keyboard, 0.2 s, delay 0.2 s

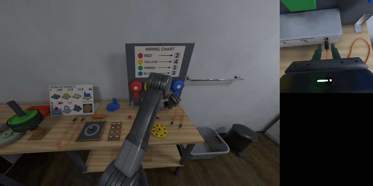R 277 627 743, -3 81 59, 100 0 5, 32. Base. Camera 1484, 0 53 85, 100 0 0

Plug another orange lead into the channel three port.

> d4 r14 s26 k2 e11 j1
